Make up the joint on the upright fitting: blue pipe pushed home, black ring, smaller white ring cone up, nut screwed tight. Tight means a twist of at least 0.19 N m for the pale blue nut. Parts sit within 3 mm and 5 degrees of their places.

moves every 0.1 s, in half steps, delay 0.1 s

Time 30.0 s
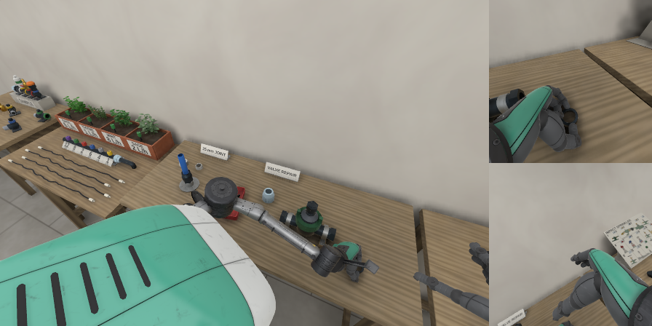C543 R594607290480536591591471531096t515488623i521606624m504606625r487607622l472604602e562671199 L588687320546586476455500411019t517477606i517431608m506456569r490460561l479460555e480629348

L491440505e485514512
L481420512500498500500t500499500i501504499m500500498l500499499
L466408517t500499499r499499499
L453406529500498500500t500498499
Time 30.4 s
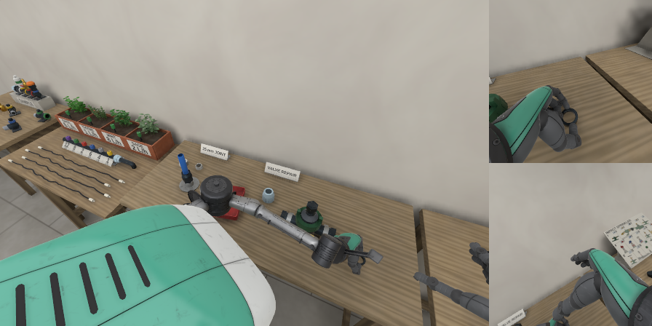C543 R594607290480536591591471531096t515488623i521606624m504606625r487607622l472604602e561670199 L585673322546586477455500411019t517477607i517431608m506456566r491459559l479459553e477630351

L441416536500498500500t500497499i501505498e449458541
L430426540500498500500m500500499r500499499l500500499e438462544
L425434544500498500500e432468539
L420440548501498502500e423474539
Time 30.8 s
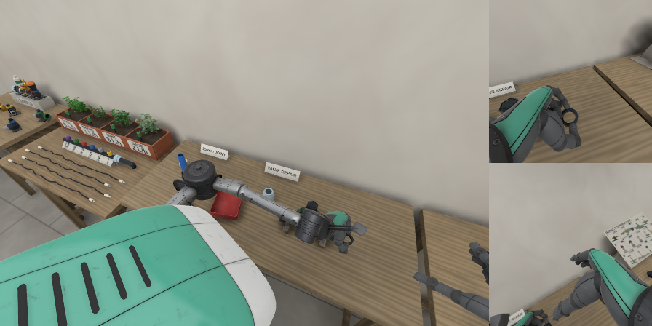C543 R594607290480536591591471531096t515488623i521606624m504606625r487607622l472604602e562671199 L574658329547586478457500410019t517477607i517431608m506456566r490458558l478459553e466622360

L416446550501498502500e419476534
L413456551
L411458554500498500500
L410466554500496500500
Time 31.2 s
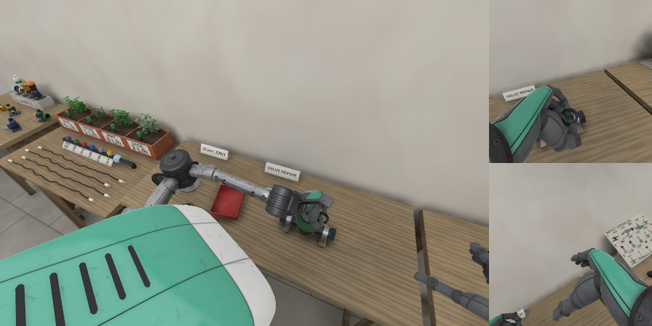C543 R594607290480536591591471531096t515488623i521606624m504606625r487607622l472604602e561670199 L554645341547586479458501409019t517477607i518431608m506456565r490458558l478459552e448617367

L410468554e397492512
L408472555499498503500e394492504
L408474555499498503500e392496497
L408480555500498500500
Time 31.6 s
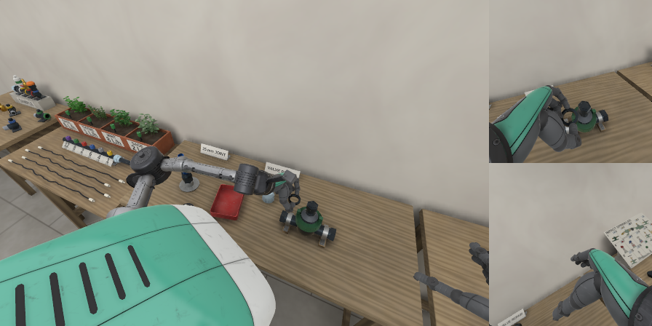C543 R594607290480536591591471531096t515488623i521606624m504606625r487607622l472604602e561671199 L534638353547586480460500408019t517477607i518431608m506456565r490458558l478459552e426616370

L406480556500498500500
L405484554501496502500
L408484555
L408488555
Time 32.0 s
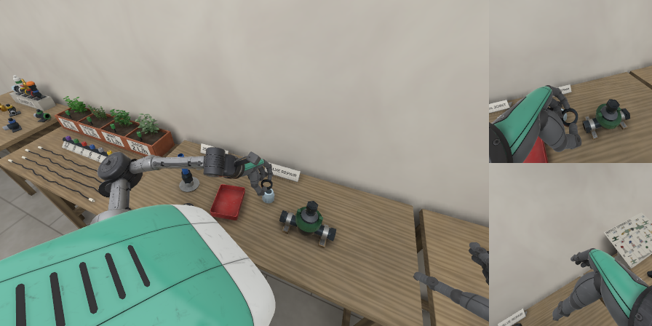C543 R594607290480536591591471531096t515488623i521606624m504606625r487607622l472604602e561671199 L514634365548586482463501407019t517477607i518431608m506456565r490458558l478459552e403617366

L406490556498498501500
L406490556500496500500
L406492556
L406496556501498502500
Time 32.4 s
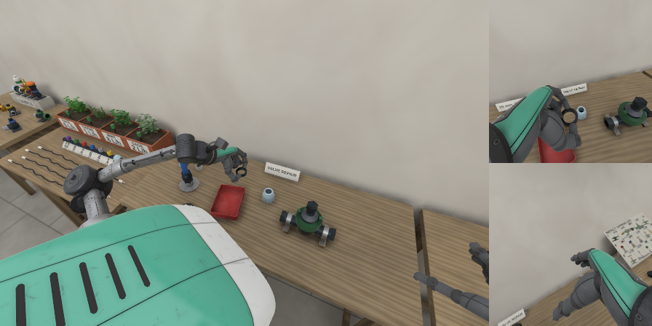C543 R594607290480536591591471531096t515488623i521606624m504606625r487607622l472604602e561671199 L494632377548586482464501407019t517477607i518431608m506456565r490458558l478459552e383619355

L408498557
L408498557498498501500
L406500556500496500500e457504446
L406504556e466508451
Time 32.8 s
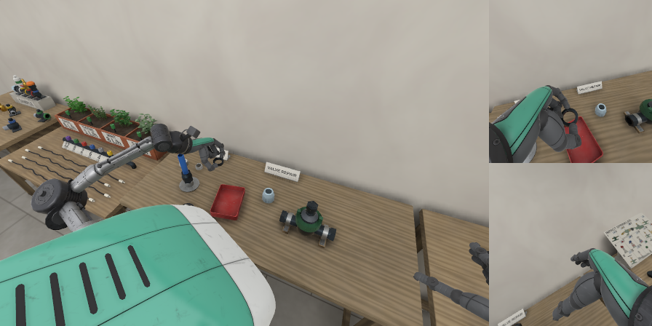C543 R594607290480536591591471531096t515488623i521606624m504606625r487607622l472604602e561671199 L473631389548586483466500406019t517477607i518431608m506456565r490458558l478459552e369620342

L406504556500498500500
L408508555500498500500
L408514555501496502500
L411516554
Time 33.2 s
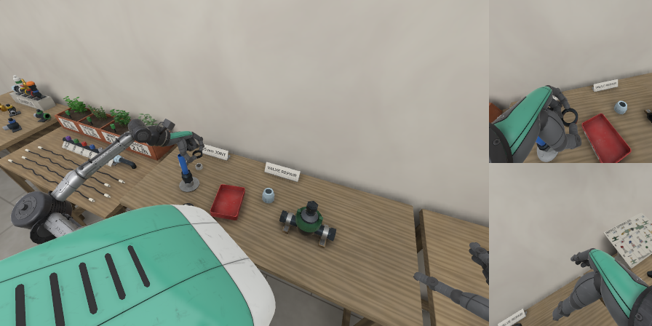C543 R594607290480536591591471531096t515488623i521606624m504606625r487607622l472604602e562670199 L453633401549586484467501405019t517477607i518431608m506456565r490458558l478459552e363621332

L417520552500498500500
L432526541500498500500e492510486
L450528530
L470526518
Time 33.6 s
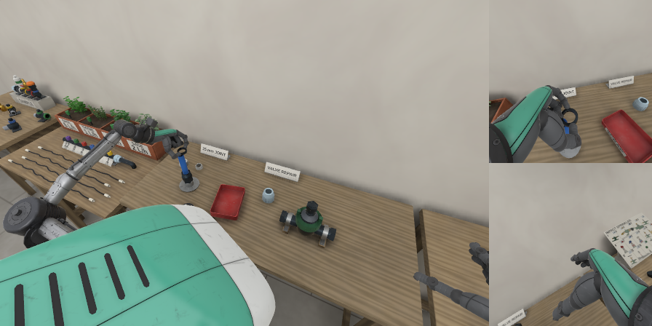C543 R594607290480536591591471531096t515488623i521606624m504606625r487607622l472604602e561670199 L438637410549586485469501405019t517477607i518431608m506456565r490458558l478459552e361622328

L488526507
L498514501
L502504499500498500500
hold
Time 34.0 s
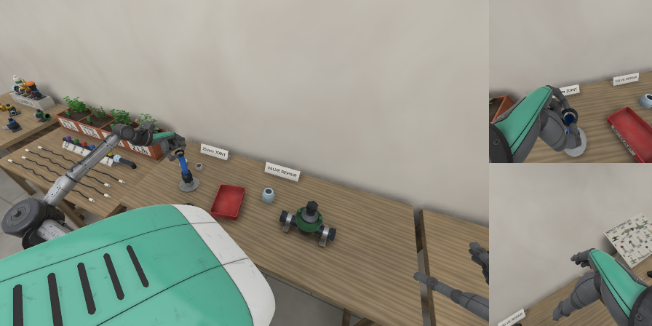C543 R594607290480536591591471531096t515488623i521606624m504606625r487607622l472604602e561670198 L434642413549586485469501405019t517477607i518431608m506456565r490458558l478459552e360622326

hold
hold
L499504503498500501500
L499510503494500500500
L501514502
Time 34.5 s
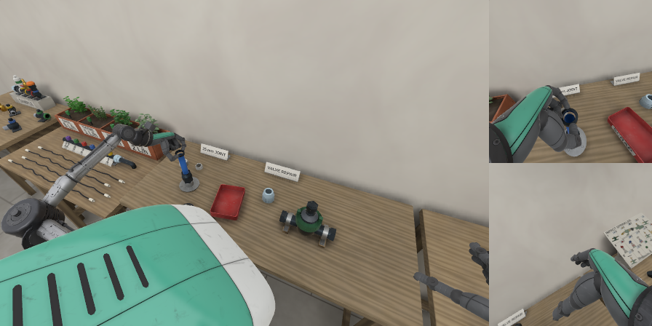C543 R594607290480536591591471531096t515488623i521606624m504606625r487607622l472604602e561670199 L434643413549586484470500405019t517477607i518431608m506456565r490458558l478459552e360622326

L501516502
L500520500
L500526500
L500540500
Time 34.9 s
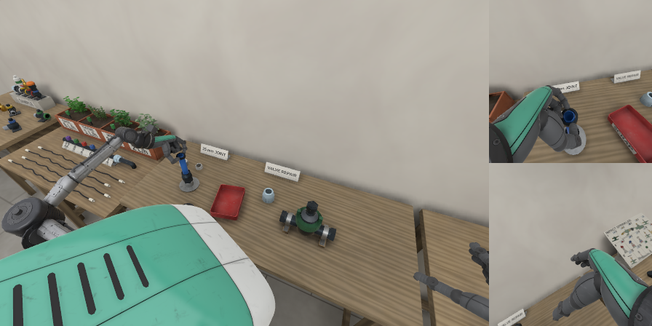C543 R594607290480536591591471531096t515488623i521606624m504606625r487607622l472604602e561670199 L434647413549585483470498405019t517477607i518431608m506456565r490458558l478459552e360622327

L500552500
L500558500
L500556500
L500552500
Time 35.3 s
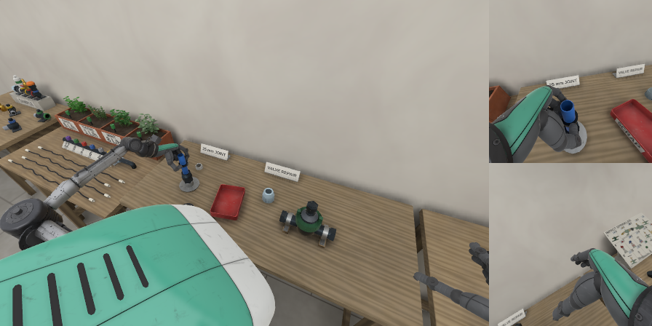C543 R594607290480536591591471531096t515488623i521606624m504606625r487607622l472604602e561670199 L434658413549585483470498405019t517477607i518431608m506456565r490458558l478459552e360622325

L500546500
L500534500
L500522500
L500510500
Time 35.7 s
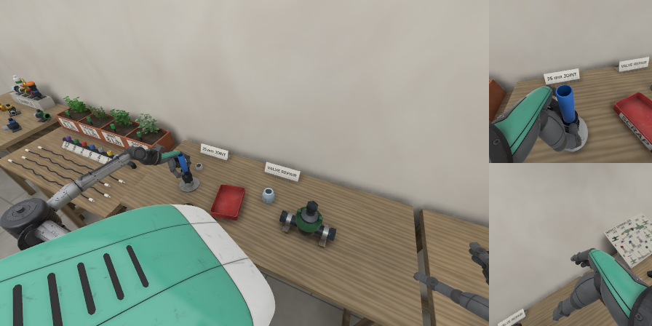C543 R594607290480536591591471531096t515488623i521606624m504606625r487607622l472604602e561670198 L434667413549585483470498405019t517477607i518431608m506456565r490458558l478459552e360622325

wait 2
Lt500499499i500502499
L498496501t500501500i500501500
L491482504i500499500
L482468509500502500500t500502500i500498500
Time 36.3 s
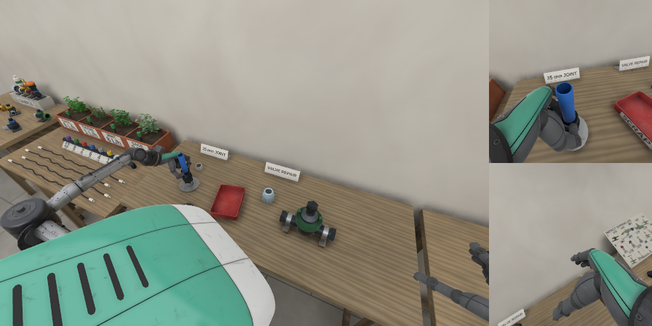C543 R594607290480536591591471531096t515488623i521606624m504606625r487607622l472604602e561670198 L434668413549586483470498405019t517478607i517430608m506456565r490458558l478459552e360622325

L477462530500506500500t500502500i500497500
L479466555500512500500t499506500i499493500m500501504r500500502l501501502
L492494580502518499500t499505500i499494500m500500506r500500504l500501504
L511528594502522499500t499503500m500500506r500501504
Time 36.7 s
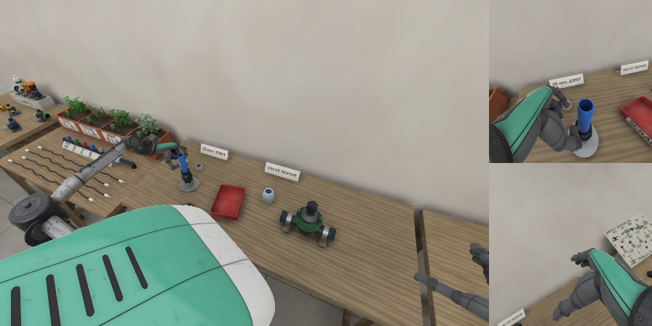C543 R594607290480536591591471531096t515488623i521606624m504606625r487607622l472604602e561670198 L429660422548585480464499407026t517482607i517426608m506457567r490458559l478459553e362622330

L523554592503522501500m500500505l500500503
L527566582503520501500m500500504r500500502
L523566560502518499500r500500502l500500502
L520562540502514499500r500500502
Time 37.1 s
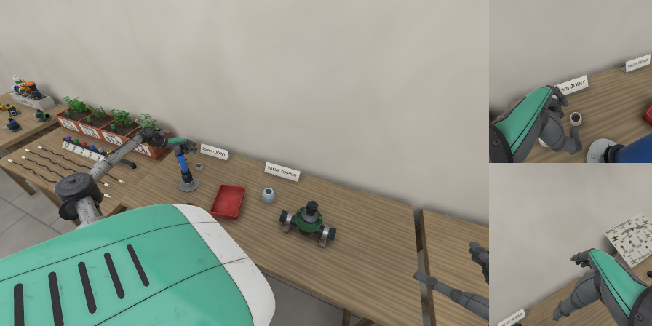C543 R594607290480536591591471531096t515488623i521606624m504606625r487607622l472604602e561670199 L434671440544585473449499414029t516484607i516423608m506457573r490459562l478460557e377623350

L514548520503510501500r500500502
L509532507l501500501
L504516500501502502500r500501501
Lr500501501l501501501
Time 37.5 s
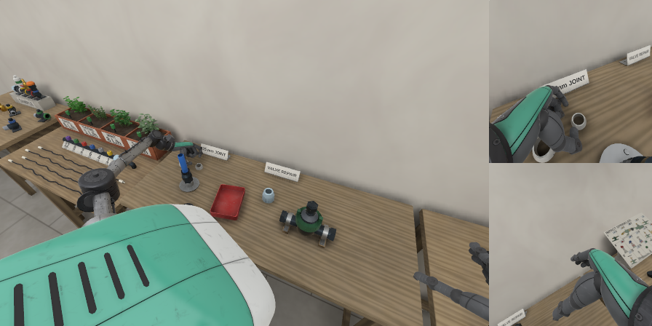C543 R594607290480536591591471531096t515488623i521606624m504606625r487607622l472604602e561670198 L436681444542586471443500418029t516484607i516423608m506456574r490459565l478460558e386626358

L499500498500500500500
Lr500501501
L500500500r500500501
hold
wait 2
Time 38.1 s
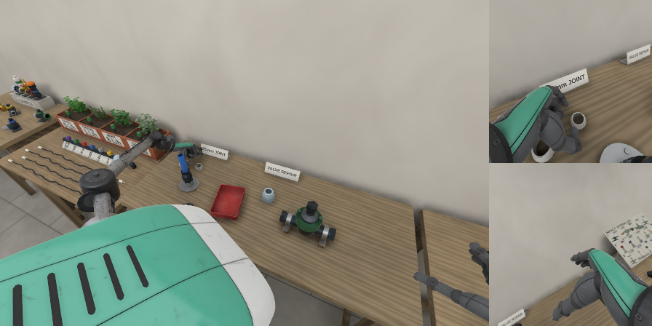C543 R594607290480536591591471531096t515488623i521606624m504606625r487607622l472604602e561670198 L436681443542586471443500418029t516484607i516423608m506456574r490460566l479461559e387627358

L508516493
L514530486t501496499i500503500
L516532485t501494499i500505500
L512524491i500505500
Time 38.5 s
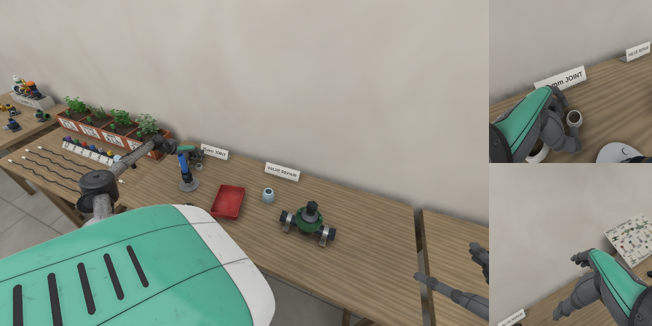C543 R594607290480536591591471531096t515488623i521606624m504606625r487607622l472604602e561670198 L438684442542586471443500418028t516483607i516423608m506456574r490460566l479461559e386627357

L507512495t500496500i500505500
Li501505500
Li501505500
Lt500504500i501505500
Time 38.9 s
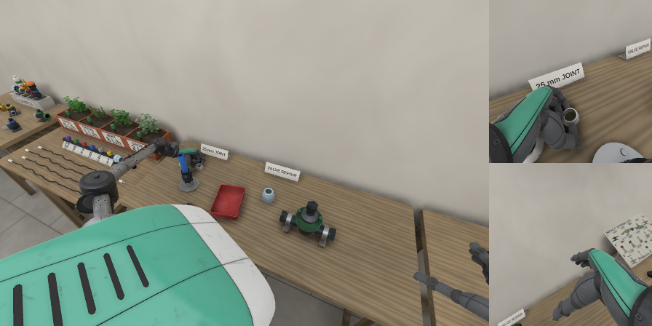C543 R594607290480536591591471531096t515488623i521606624m504606625r487607622l472604602e561670199 L440688441542586471443500418019t517477606i517430608m506456574r490460566l479461559e386628357

Lt500501499i500502499r500500499
Lt500497499i500503498m500500497r500500497l500500498
hold
Lt500495499i500503499m500500497r500500497l501500497
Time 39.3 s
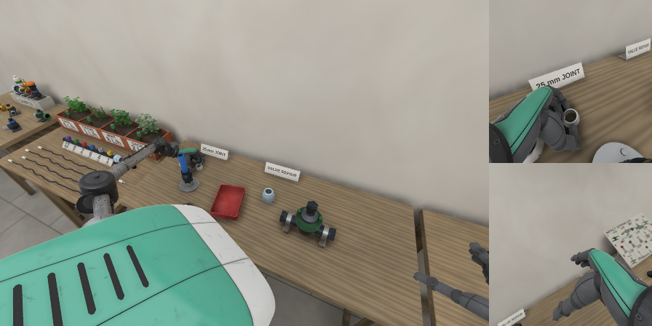C543 R594607290480536591591471531096t515488623i521606624m504606625r487607622l472604602e561670199 L440688441542586471443500418019t517478606i517432608m506456573r490460565l479461558e386628357

Li501505499m500500497r500500497
L500492500m500500497r500500497l501499498
L500480500m500500497r500500497l500500498
L497464499500494500500
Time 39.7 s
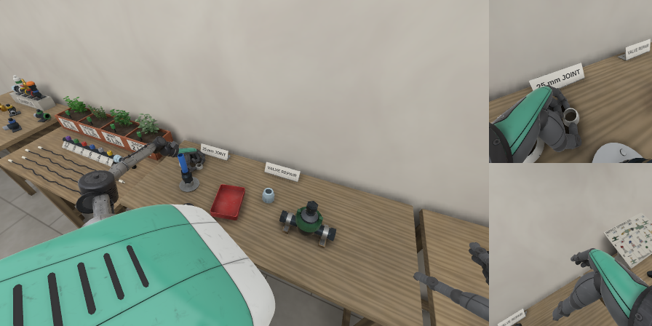C543 R594607290480536591591471531096t515488623i521606624m504606625r487607622l472604602e561670198 L440686441542586471443500418018t517477607i517431608m506456569r490460561l479460556e385628357

L494448496500484500500m500500497r500499497l500500498
L493426492500476500500
L490406487500472500500
L490398480500470500500m500499498r499499499l500499499
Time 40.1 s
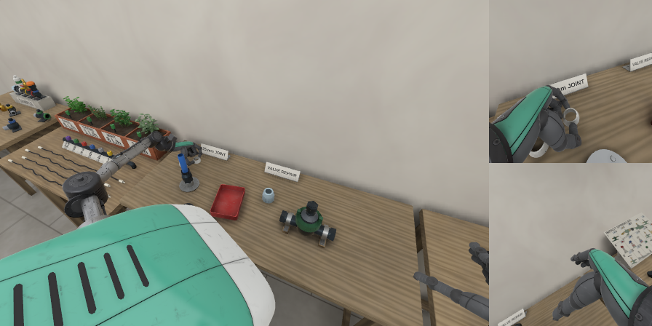C543 R594607290480536591591471531096t515488623i521606624m504606625r487607622l472604602e561670199 L439676440545586475452500412018t517477607i517431608m506456566r490459559l479460554e379625352

L490400474498468501500
L491402465498468501500e461498455
L490406459498468501500e464502456
L489412449498468501500e466506457
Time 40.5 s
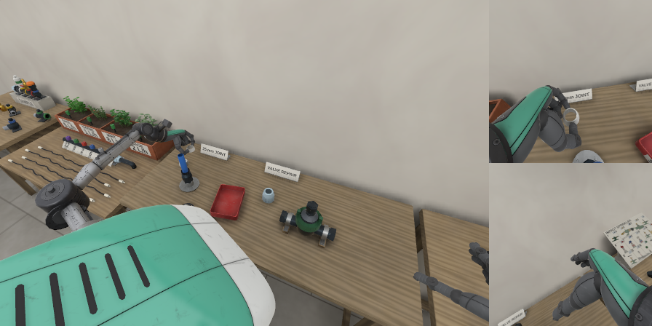C543 R594607290480536591591471531096t515488623i521606624m504606625r487607622l472604602e561671199 L437652434549586488477500403019t517477607i517431608m506455564r490458558l478459553e370622343

L489416440499468498500e470506456
L487436428497470499500
L488458425498472501500
L491496439498476501500
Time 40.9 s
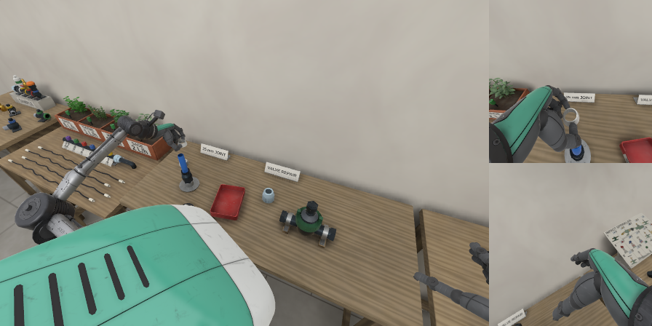C543 R594607290480536591591471531096t515488623i521606624m504606625r487607622l472604602e561670199 L435637423551586498498500400019t517477607i517431608m506455564r490458558l478459553e363623332

L497526458497482499500
L498534479497490499500
L500526494498496501500
L500514500
